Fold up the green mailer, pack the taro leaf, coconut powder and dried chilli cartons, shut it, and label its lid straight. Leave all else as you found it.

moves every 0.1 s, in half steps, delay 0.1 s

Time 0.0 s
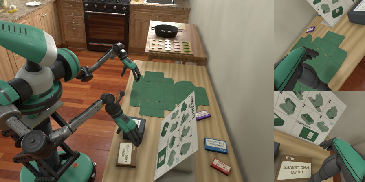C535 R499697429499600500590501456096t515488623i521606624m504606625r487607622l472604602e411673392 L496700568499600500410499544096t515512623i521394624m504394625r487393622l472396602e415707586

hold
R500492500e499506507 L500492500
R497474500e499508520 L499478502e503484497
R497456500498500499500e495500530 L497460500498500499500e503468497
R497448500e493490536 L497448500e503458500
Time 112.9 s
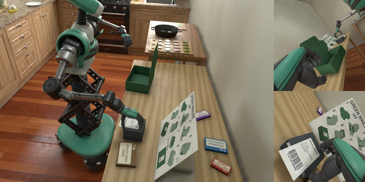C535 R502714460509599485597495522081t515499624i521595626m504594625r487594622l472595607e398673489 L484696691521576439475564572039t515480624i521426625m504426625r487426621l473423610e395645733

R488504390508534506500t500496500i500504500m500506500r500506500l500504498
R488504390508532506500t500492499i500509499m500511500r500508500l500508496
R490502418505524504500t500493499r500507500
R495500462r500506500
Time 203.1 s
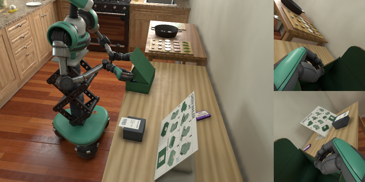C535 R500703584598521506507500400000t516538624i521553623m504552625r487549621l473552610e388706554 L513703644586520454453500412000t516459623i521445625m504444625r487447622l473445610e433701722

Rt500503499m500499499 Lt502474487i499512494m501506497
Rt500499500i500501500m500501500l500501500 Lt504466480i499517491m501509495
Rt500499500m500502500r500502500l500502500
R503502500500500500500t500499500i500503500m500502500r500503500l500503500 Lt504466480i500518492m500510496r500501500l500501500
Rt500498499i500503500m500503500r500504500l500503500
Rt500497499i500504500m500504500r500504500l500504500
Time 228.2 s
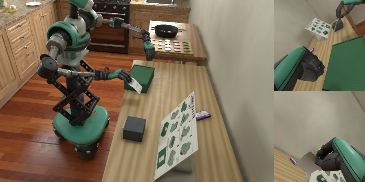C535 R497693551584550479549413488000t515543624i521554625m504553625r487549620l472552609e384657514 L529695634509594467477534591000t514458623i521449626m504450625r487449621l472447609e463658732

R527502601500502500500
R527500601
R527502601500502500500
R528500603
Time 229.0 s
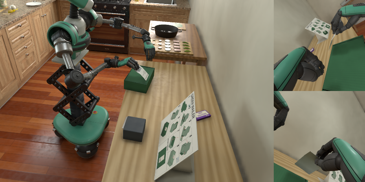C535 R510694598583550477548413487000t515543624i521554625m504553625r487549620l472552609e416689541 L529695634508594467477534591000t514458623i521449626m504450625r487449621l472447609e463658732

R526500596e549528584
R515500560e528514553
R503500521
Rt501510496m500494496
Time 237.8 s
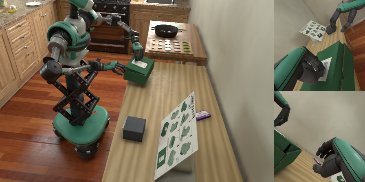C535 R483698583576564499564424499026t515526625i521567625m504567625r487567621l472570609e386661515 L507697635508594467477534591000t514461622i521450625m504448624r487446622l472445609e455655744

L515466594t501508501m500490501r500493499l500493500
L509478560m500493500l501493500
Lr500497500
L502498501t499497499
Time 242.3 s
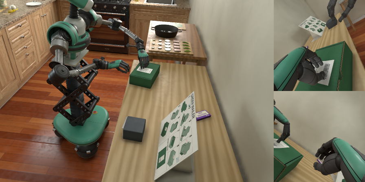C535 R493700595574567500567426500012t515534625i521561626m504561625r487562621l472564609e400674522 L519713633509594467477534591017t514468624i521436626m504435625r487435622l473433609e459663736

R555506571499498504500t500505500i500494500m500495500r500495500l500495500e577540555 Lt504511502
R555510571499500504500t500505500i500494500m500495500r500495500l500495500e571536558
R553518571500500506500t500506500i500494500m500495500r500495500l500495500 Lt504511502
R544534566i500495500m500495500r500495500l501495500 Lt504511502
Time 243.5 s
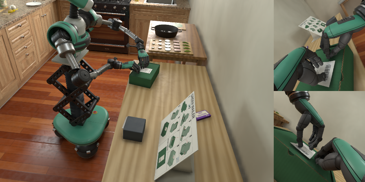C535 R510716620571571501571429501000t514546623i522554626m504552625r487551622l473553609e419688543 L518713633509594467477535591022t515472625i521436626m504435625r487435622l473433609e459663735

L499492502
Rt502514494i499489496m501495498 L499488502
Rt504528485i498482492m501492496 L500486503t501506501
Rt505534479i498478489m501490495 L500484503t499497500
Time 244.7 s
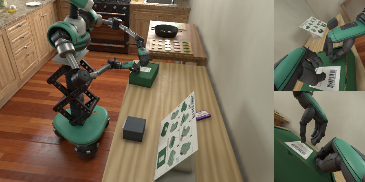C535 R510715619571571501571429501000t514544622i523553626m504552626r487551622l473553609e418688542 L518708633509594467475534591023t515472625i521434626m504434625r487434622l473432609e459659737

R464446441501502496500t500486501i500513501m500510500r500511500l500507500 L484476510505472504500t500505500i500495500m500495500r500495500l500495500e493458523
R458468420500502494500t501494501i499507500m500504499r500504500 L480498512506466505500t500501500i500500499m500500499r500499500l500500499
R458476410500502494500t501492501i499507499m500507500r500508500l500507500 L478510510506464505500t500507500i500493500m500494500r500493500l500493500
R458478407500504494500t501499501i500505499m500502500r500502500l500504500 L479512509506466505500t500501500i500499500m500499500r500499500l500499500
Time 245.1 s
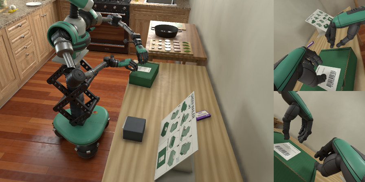C535 R503705605573568500568427500012t514533623i522559628m504560625r487559621l473560609e407679528 L515705635512596473456529585032t515477625i521430625m504429625r487429622l473427609e457653742

R458480407t501494501i500509499m500507500r500507500l500508500 L481512510505466504500t500505499i500494500m500495500r500495500l500495500
R460480408500504494500t501499501i500503499m500501500r500502500l500503500 L482512511505464504500t500501500i500499500m500499500r500500499l500499500
R458480410500504494500t500495500i499504499m500505500r500505500l500506500 L481510510505464504500t500507500i500493500m500493500r500494500l500494500
R462480415500502494500t500497500 L482510509505464504500t500502500i500499500m500498500r500499500l500498500
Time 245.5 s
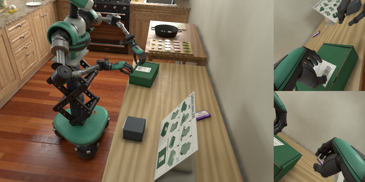C535 R494700585576565498565424498022t515529624i522566626m503564626r487565621l472567609e391666517 L510708638515597480435525571041t515481624i521425626m504425625r487425621l473423609e455657743

R477486447500502497500r500503500 L482510509506464505500t500507500i500494500m500493500r500493500l500494500
R493496481 L482510509506464505500t500502500i500499500m500499500r500498500l500499500
L482512511506466505500t500507500i500493500m500494500r500493500l500494500
L484512510505468504500t500510500i499490500m500490500r500490500l501493500e510510485
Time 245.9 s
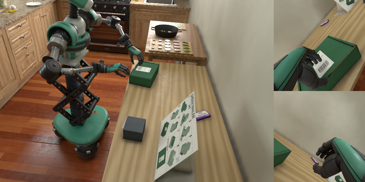C535 R489698575577564497564423497027t514526624i521568626m503567626r487568622l472570609e386659514 L506710640516598489417520552051t515486625i522420626m504420625r487420622l472418609e455661741

L489506507504480501500t500515500i499485500m500485500r500485500l500489498
Lt500518500i500483500m500483500r500483500l500488496
Lt501517498i500486499m500483500r500484500l499485493
Lr500489500
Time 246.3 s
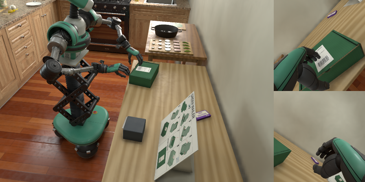C535 R490698575577564497564423497027t514526624i521568626m503567626r487568622l472570609e386659514 L505711641516598493411518542087t514504625i521402626m504403626r487402622l472405607e456661739

Li500494499
Lt500505498i500493497m500497499
Lt500511495i500486493m500492496r500495498l500498499
Lt498518491i500482490m500485491r501492495l499493495
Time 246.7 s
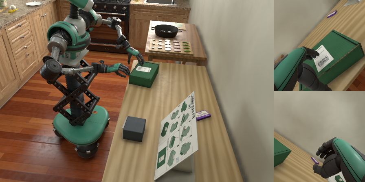C535 R490698576577564497564423497027t514526624i521568626m503567626r487568622l472570609e386659514 L505711641516598493411517543096t515513622i521394624m504393625r487394622l472395602e456661739

Lt499520486i500478484m500484489r500482488l499489491
L500500500i500483487m500484487r500481486l498483484
Lt499508492i500490490m500489491
Lt501503496i500496495m500493494r500492493
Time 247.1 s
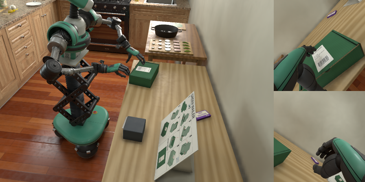C535 R490698576577564497564423497027t514526624i521568626m503567626r487568622l472570609e386659514 L505711641516598493411517543096t514534609i521373610m504375612r487375609l471383592e456661739

Ll499495494
L500504500r500498498
L499534502
L497566503
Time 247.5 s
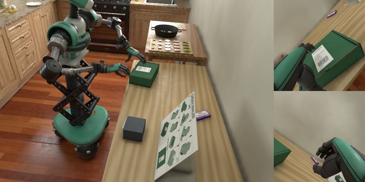C535 R490698576577564497564423497027t514526624i521568626m503567626r487568622l472570609e386659514 L505712641516598493411518543096t515536606i521370607m504370608r487370605l470376585e456662739

L499558502
L500530500
L500514500
L500512500
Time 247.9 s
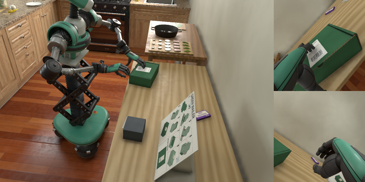C535 R490698576576564497564423497027t514526624i521568626m503567626r487568622l472570609e386659514 L504722642516598493411517543096t516536606i521370607m504370608r487369604l470376585e455666739

L506506500
L514502499500504500500
L520500498499506502500
L520500498499504502500m501500501
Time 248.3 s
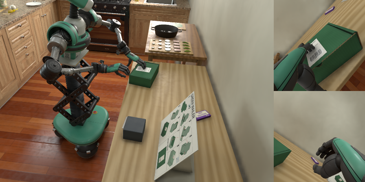C535 R489698576577564497564423497027t514526624i521568626m503567626r487568622l472570609e386659514 L506724641516598492412518545096t516536606i521370607m504369607r487369604l470376585e455666738

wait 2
Lm500501501
hold
L500500500
L496494499502498501500
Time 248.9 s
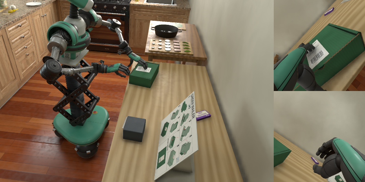C535 R490698576577564497564423497027t514526624i521568626m503567626r487568622l472570609e386659514 L508723641516598492413518545096t516536606i521370607m504369608r487369604l470376585e455666738

L487486500502494501500m500502501
L480488502500494500500
L475496505m499500500
L482506506m500499499
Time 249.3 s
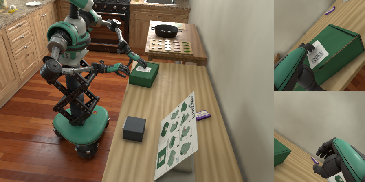C535 R490698575577564497564423497027t514526624i521568626m503567626r487568622l472570609e386659514 L505722641516598493411518542096t516536606i521370607m504370609r487369604l470376585e455666739

L493514502e500498500
L498518499
L500516500
L499514502m500501501
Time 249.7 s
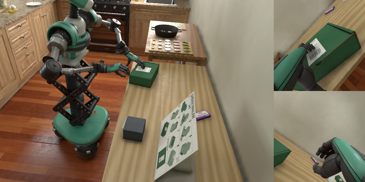C535 R490698576577564497564423497027t514526624i521568626m503567626r487568622l472570609e386659514 L504724642516598492411518542096t516536606i521370607m504368607r487369604l470376585e454666739

hold
Lm500503503
L500508500m500504503
Li501502502
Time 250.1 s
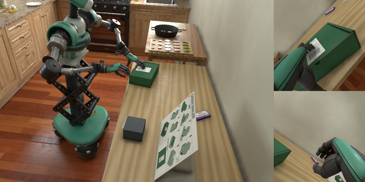C535 R489698576577564497564423497027t514526624i521568626m503567626r487568622l472570609e386659514 L503724642518598492412520542096t516536606i521369607m504367607r487369604l470376585e454667739

Lm500505504
hold
L499510502m500506504
L499514502i500502501m500506504
Li500503501m500507504
L500510500
L499494502m500508505
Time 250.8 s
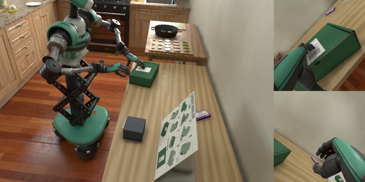C535 R489698576577564497564423497027t514526624i521568626m503567626r487568622l472570609e386659514 L504725642519598491412521542096t516536606i521370606m504367607r487369604l470376585e454667739

L503474500i501502502
L531474492
L558486481i500499500m500500499
L548506483i499498499m500496497
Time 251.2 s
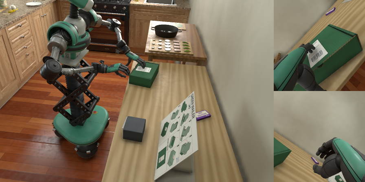C535 R490698576577564497564423497027t514526624i521568626m503567626r487568622l472570609e386659514 L506721641516598492411518542096t516536606i522372608m504375611r487369604l470376585e455665738

R500500500 L519518493m500495497
L502524501i500499499
L499524502
L499520502
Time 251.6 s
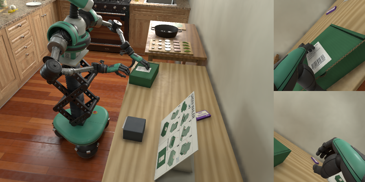C535 R489698576577564497564423497027t514526624i521568626m503567626r487568622l472570609e386659514 L512724639517598492411518543096t515536606i521370607m504368607r487369604l470376585e457667735

hold
L499494502m500504503e507488501
L496474502i500502502
L470474511m500504503
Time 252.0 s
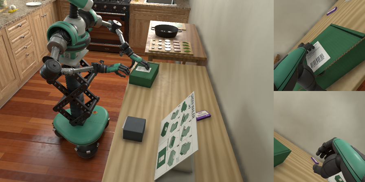C535 R489698576576564497564423497027t514526624i521568626m503567626r487568622l472570609e386660514 L512723639517598492411519542096t515536606i521370606m504369608r487369604l470376585e458666735

L435486521m500501500
L417498527i500500499m500499500
L418502525i500500499m500499499
L449510514
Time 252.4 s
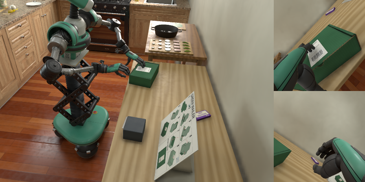C535 R489698576577564497564423497027t514526624i521568626m503567626r487568622l472570609e386659514 L499721643516598492411518542096t515536606i521371607m504370609r487369604l470376585e452665742

L482520506e495500503
L499526502
L503524500
L500518500
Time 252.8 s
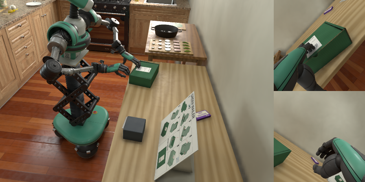C535 R490698576577564497564423497027t514526624i521568626m503567626r487568622l472570609e386659514 L494724645517598492411518543096t515536606i521371606m504368607r487369604l470376585e451666743

L499512502i500500501
L500492500m500504503
L500470500
L502454501m501504503
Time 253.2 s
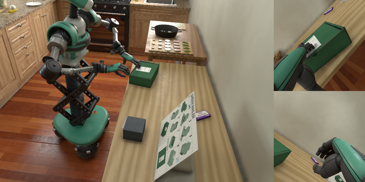C535 R490698576576564497564423497027t514526624i521568626m503567626r487568622l472570609e386659514 L494723645517598492411518542096t515536606i521370607m504369608r487369604l470376585e451666743

L500450500m501500500
L497468500m500499500
L498488499
hold
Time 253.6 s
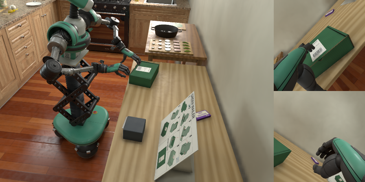C535 R489698576577564497564423497027t514526624i521568626m503567626r487568622l472570609e386659514 L494715645516598492411518543096t515536606i521370607m504370609r487369604l470376585e451663744

hold
hold
hold
L508462525500502500500
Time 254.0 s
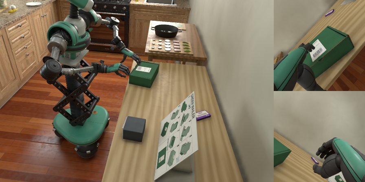C535 R490698576577564497564423497027t514526624i521568626m503567626r487568622l472570609e386659514 L494715645516598493411517543096t515536606i521370607m504370609r487369604l470376585e451663744

L516428553500504500500
L522424573500510500500
L524442583500518500500
L527456591500526500500
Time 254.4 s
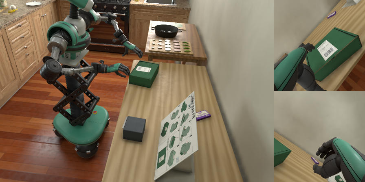C535 R490698576577564497564423497027t514526624i521568626m503567626r487568622l472570609e386659514 L499702659515598492415517549096t516536606i521370607m504370609r487369604l470376585e441651756

L529464598502530501500
L531466600500530503500
L531468600499530502500
L531468597500530500500
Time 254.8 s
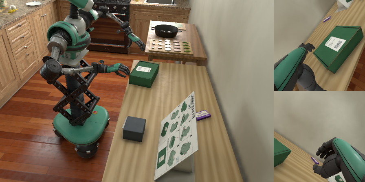C535 R489698576577564497564423497027t514526624i521568626m503567626r487568622l472570609e386659514 L504695677513599489426517565096t515536606i521370607m504370609r487369604l470376585e428643763

L529472590500530500500
L517482554497520500500
L504494519
hold
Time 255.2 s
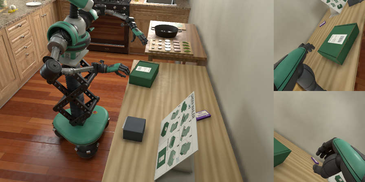C535 R490698576577564497564423497027t514526624i521568626m503567626r487568622l472570609e386659514 L510690693511598486437518576096t515536606i521370607m504370609r487369604l470376585e421640765

hold
hold
hold
hold
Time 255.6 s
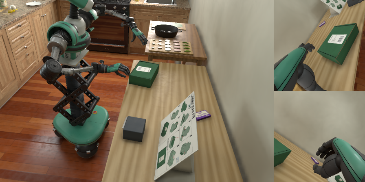C535 R490698576577564497564423497027t514526624i521568626m503567626r487568622l472570609e386659514 L509690693511598486437518576096t515536606i521370607m504370609r487369604l470376585e421640765

hold
hold
hold
hold
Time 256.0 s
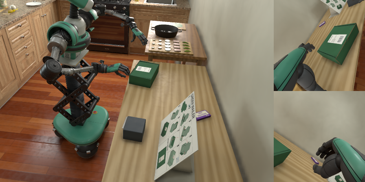C535 R490698576577564497564423497027t514526624i521568626m503567626r487568622l472570609e386659514 L509690693511598486437518576096t515536606i521370607m504370609r487369604l470376585e421640765

hold
hold
hold
hold
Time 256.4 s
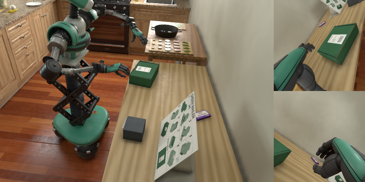C535 R490698576577564497564423497027t514526624i521568626m503567626r487568622l472570609e386659514 L509690693511598486437518576096t515536606i521370607m504370609r487369604l470376585e421640765

done
